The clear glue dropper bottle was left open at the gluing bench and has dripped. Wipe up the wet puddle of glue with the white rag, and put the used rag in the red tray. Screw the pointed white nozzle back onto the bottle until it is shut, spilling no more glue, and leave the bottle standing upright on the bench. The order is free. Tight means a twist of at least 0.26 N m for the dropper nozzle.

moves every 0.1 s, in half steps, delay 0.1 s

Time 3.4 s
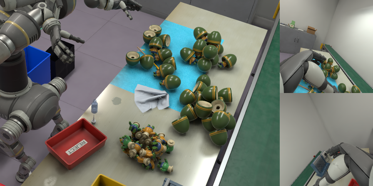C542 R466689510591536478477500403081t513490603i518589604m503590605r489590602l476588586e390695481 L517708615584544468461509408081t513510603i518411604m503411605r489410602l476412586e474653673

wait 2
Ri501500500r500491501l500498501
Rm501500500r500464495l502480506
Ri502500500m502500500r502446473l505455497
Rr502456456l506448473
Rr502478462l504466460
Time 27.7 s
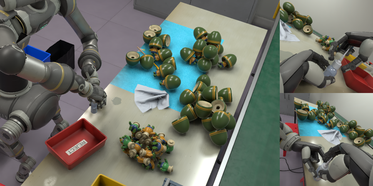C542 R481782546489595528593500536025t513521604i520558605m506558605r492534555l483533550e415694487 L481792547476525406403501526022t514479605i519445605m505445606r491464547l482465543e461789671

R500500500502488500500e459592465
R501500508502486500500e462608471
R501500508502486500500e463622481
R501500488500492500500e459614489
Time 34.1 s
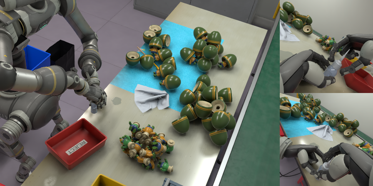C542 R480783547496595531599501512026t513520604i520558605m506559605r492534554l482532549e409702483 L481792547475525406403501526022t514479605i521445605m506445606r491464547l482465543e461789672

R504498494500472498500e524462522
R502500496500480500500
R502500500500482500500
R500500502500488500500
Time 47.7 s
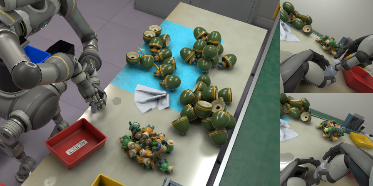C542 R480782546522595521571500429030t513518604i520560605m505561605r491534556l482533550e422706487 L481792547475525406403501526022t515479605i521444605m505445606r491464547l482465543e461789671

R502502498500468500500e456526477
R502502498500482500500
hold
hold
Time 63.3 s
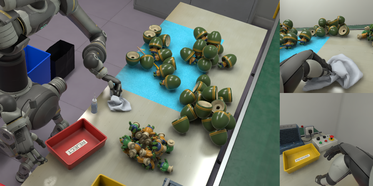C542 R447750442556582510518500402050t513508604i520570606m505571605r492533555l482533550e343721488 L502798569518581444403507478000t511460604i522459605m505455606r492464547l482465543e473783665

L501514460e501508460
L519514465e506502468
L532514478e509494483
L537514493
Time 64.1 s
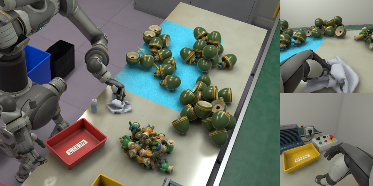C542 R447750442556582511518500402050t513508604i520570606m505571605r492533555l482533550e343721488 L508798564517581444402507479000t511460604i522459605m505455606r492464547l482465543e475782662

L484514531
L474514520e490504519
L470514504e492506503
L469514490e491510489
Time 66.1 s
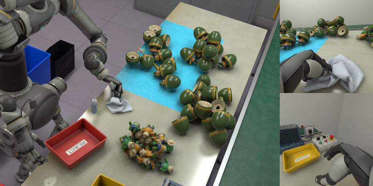C542 R447750442556582510518500402050t513508604i520570606m505571605r492533555l482533550e343721488 L504798567518581444403507478000t511460604i522459605m505455607r492464547l482465543e474783664

L499514482
L505514482
hold
hold
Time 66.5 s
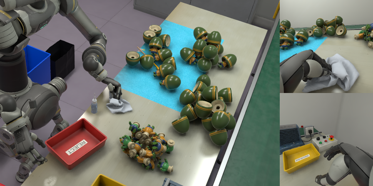C542 R447750442556582510518500402050t513508604i520570606m505571605r492533555l482533550e343721488 L504798564518581445403507479000t511460604i522459605m505455606r492464547l482465543e474783661

hold
L508514497
L516514497
L518514503
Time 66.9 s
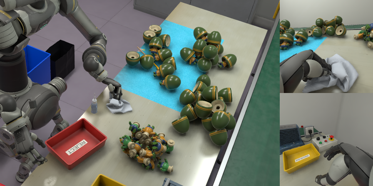C542 R447750442556582510518500402050t513508604i520570606m505571605r492533555l482533550e343721488 L504798564518581445403507479000t511460604i522459605m505455606r492464547l482465543e474783661

L515514511
L509514517
L503510518
L501488514e509492509
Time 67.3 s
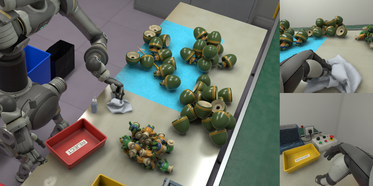C542 R447750442556582511518500402050t513508604i520570606m505571605r492533555l482533550e343721488 L506798565518581444402507479000t511460604i522459605m505455607r492464547l482465543e474783663

L503458508e520486500
L510414503496502500500t509458471i490521488m497525484e531476494
L510386505490506501500t507465479i491518491m498522487r499499499l500499499e537468495
L510376507488510503500t505472485i493514493m499518490e538464497
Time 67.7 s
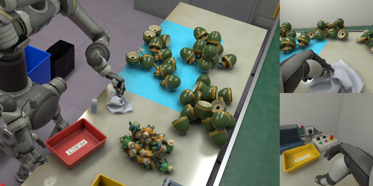C542 R447750442557582510518500402050t513508604i520570606m505571605r492533555l482533550e343722488 L507785567517580443402506480000t511460604i522459605m505455607r492464547l482465543e480778663

L510378505486512503500t504477489i494512494m499515492e539462493
L512376505484512503500e539460491
L512382505486512503500e539460487
L508408505490508503500e531466486
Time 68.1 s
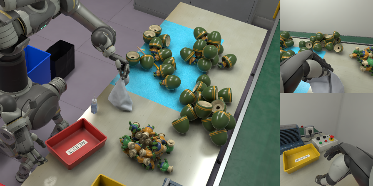C542 R447750442556582510518500402050t513508604i520570606m505571605r492533555l482533550e343722488 L510758568510574433401502488000t511460604i521458605m505454607r491463546l481464542e489770661

L504440502492506501500r500500501
L502470500l500501501
hold
hold
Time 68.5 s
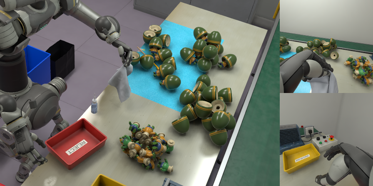C542 R447750442556582510518500402050t513508604i520570606m505571605r492533555l482533550e343722488 L510747568507571430400501491000t511460604i521458605m505454607r491463547l481465542e491767659

hold
hold
hold
hold
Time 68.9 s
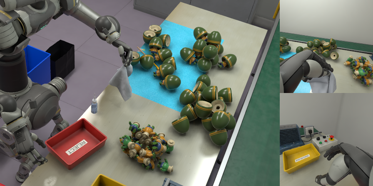C542 R447750442556582510518500402050t513508604i520570606m505571605r492533555l482533550e343722488 L510747568507571430400501491000t511460604i521458605m505454607r491463547l481465543e491767659

L502502500
hold
L500502500
hold
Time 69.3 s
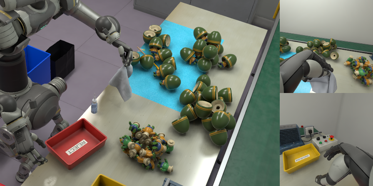C542 R447750442556582510518500402050t513508604i520570606m505571605r492533555l482533550e343722488 L510747568507571430400501491000t511460604i521458605m505454607r491463547l481465543e491767659

hold
hold
hold
hold
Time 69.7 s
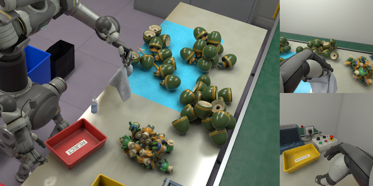C542 R447750442556582511518500402050t513508604i520570606m505571605r492533555l482533550e343722488 L510747568507571430400501491000t511460604i521458605m505454607r491463547l481465543e491767659

hold
hold
hold
hold
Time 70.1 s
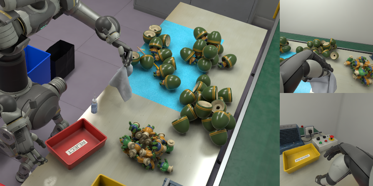C542 R447750442556582511518500402050t513508604i520570606m505571605r492533555l482533550e343722488 L510747568507571430400501491000t511460604i521458605m505454607r491463547l481465543e491767659

hold
hold
hold
hold
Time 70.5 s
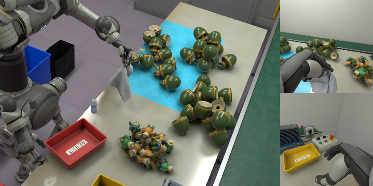C542 R447750442556582511518500402050t513508604i520570606m505571605r492533555l482533550e343722488 L510747568507571430400501491000t511460604i521458605m505454607r491463547l481465543e491767659

hold
hold
hold
hold
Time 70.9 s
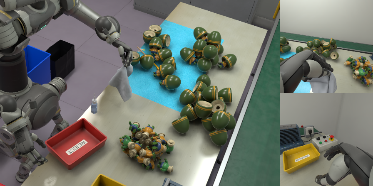C542 R447750442556582511518500402050t513508604i520570606m505571605r492533555l482533550e343722488 L510747568507571430400501491000t511460604i521458605m505454607r491463547l481465543e491767659

hold
hold
hold
hold
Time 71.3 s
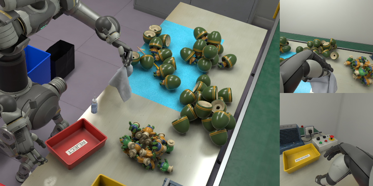C542 R447750442556582511518500402050t513508604i520570606m505571605r492533555l482533550e343722488 L510747568507571430400501491000t511460604i521458605m505454607r491463547l481465543e491767659

hold
hold
L500498496
L496484478500504500500
